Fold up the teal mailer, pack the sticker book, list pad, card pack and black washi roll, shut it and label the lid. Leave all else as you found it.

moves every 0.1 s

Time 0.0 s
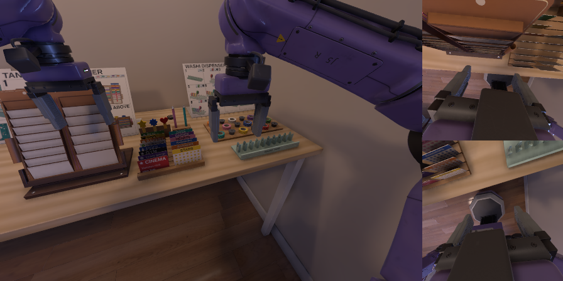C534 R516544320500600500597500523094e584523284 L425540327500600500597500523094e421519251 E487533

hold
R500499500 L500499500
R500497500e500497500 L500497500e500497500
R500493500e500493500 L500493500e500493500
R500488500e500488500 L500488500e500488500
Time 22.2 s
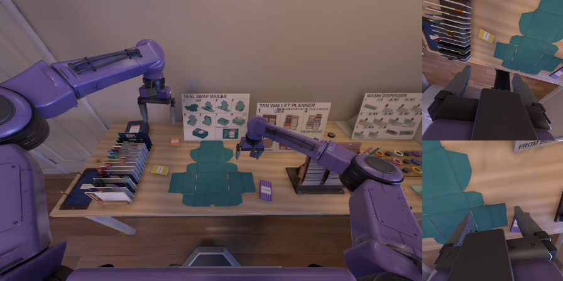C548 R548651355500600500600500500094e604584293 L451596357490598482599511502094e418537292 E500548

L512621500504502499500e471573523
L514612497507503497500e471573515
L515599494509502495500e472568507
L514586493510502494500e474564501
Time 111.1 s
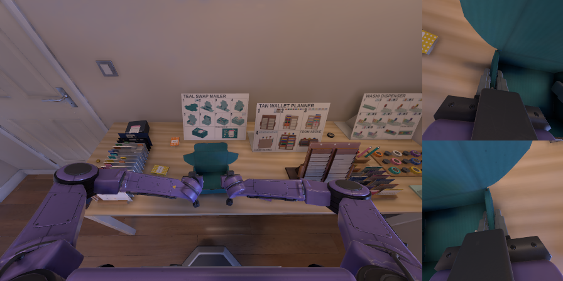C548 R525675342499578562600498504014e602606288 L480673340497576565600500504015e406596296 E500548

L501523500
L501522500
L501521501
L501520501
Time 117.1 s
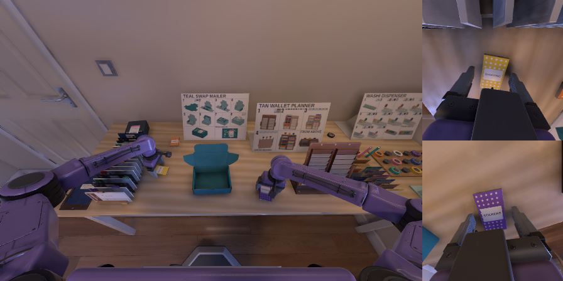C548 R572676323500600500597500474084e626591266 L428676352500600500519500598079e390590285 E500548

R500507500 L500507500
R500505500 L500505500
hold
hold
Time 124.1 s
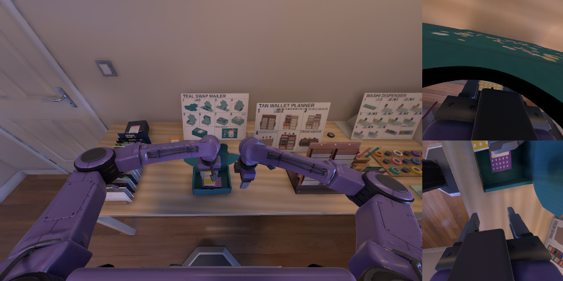C548 R539649323499600500497500600065e613593283 L500657332499600499600501503051e423589304 E500548

R549499496 L507541507e515523498
R540499496 L501536503e506519496
R532499497500501499500 L499529501e505515497
R525500498 L499524501e504513497
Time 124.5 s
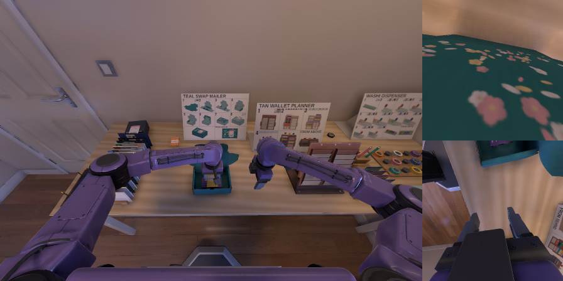C548 R553649322499600500497500600065e622591274 L503668334500600500600500503051e427595303 E500548

R517500499 L500518500500500500500
L500514500
L500511500
L499509500
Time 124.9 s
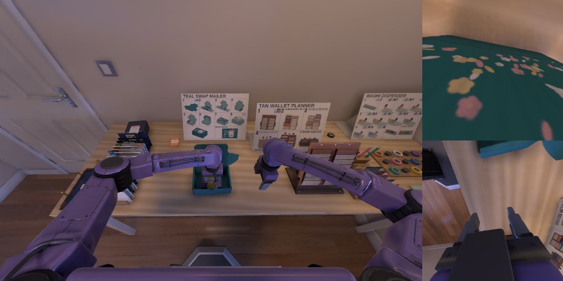C548 R557649322500600500497500600065e624590271 L503673334500600500600500503051e428598303 E500548

hold
R499500500 L499503500
hold
hold
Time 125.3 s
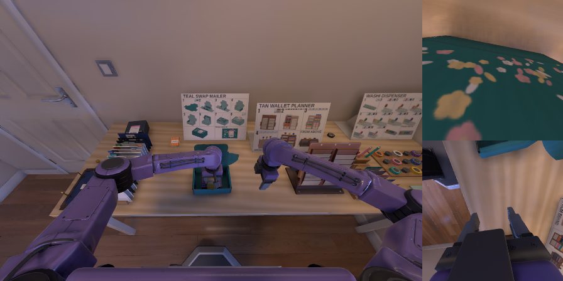C548 R557649322500600500497500600065e624590271 L503675334500600500600500503051e428599302 E500548

hold
L500500500500500500510
L500500500500500500509
hold
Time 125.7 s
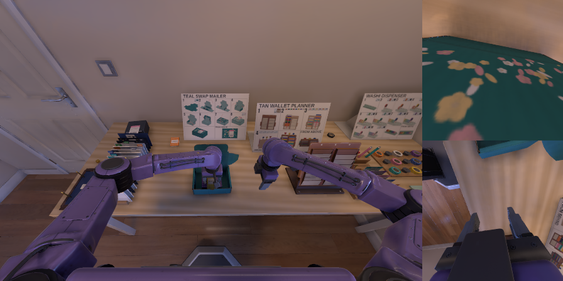C548 R557649322500600500497500600065e624590271 L503675334500600500600500503060e428599302 E500548

hold
L500498500
L500492500
L500483500
L500471500e494486503
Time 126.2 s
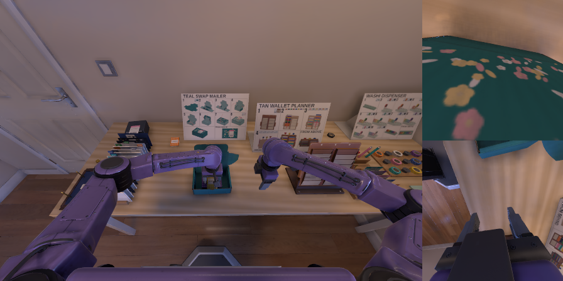C548 R557649322500600500497500600065e624590271 L503673334500600500600500503060e428597303 E500548

L499460499e492481504
L495450496e487476504
L491446491e482471503
L483453484e474474499
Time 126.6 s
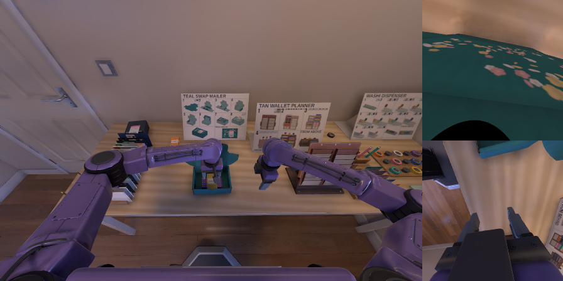C548 R557649322500600500497500600065e624590271 L502660334500600500600500503060e424591304 E500548

L478464479e471478496
L475477477e470486493
L476485479e472490492
L476491483e474494491
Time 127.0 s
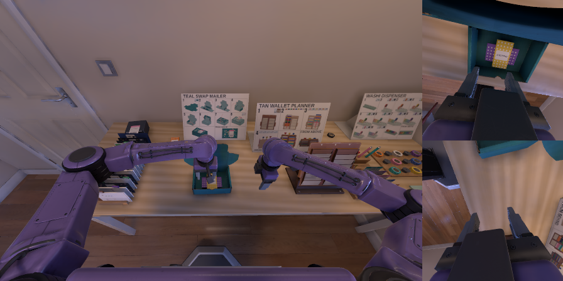C548 R557649322500600500497500600065e624590272 L495651328500600500600500503060e416585302 E500548

L474494488e475496490
R501500500 L467496491e471496487
L458496492e462496481
L445496490e453495473
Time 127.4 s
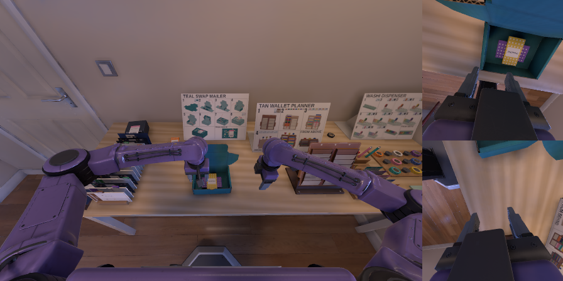C548 R557649322500600500497500600065e624590271 L486649324500600500600500503060e406584298 E500548

L436495488e445494464
L432495487e445496458
L433494487
L440495488
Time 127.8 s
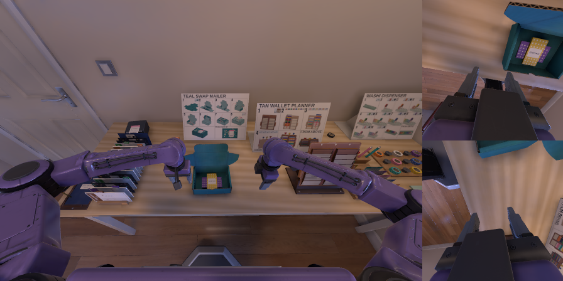C548 R557648322500600500497500600065e624590271 L467647321501600500600499503060e391583287 E500548

L448496490
L458497492
L466498493
L473498495
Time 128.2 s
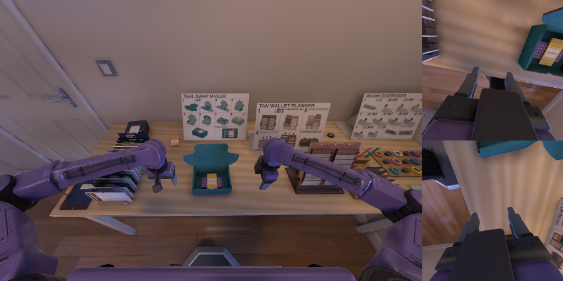C548 R557649322500600500497500600065e624590271 L453646318500600500600500503060e381581276 E500548

L478498495
L485499497
hold
hold
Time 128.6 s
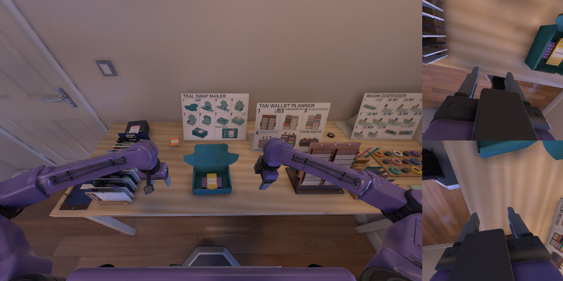C548 R557649322500600500497500600065e624590271 L447646317500600500600500503060e378580271 E500548

hold
hold
B501500501
B509500501
B523500500
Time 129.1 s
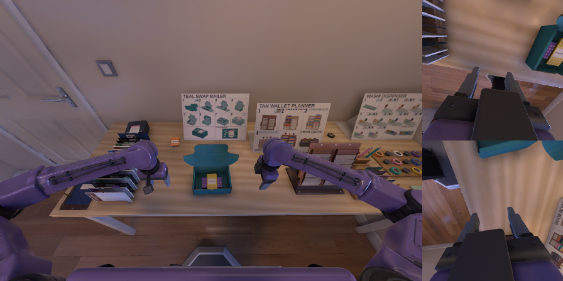C548 R557648322500600500497500600065e624590272 L447646317500600500600500503060e377580272 E500548

B540500500
B552500500
B558500500
R500501502 L500501503 B556500500
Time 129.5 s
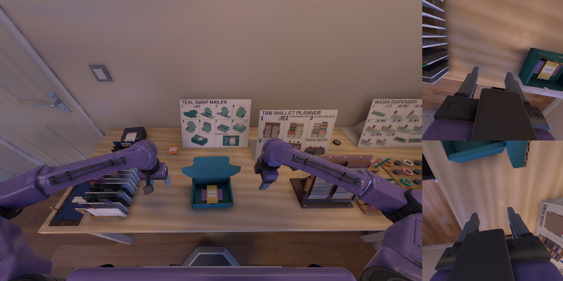C548 R557649322500600500497500600065e624590271 L447646317500600500600500503060e377580271 E500548

B549500500
B536500501
B519500500
hold
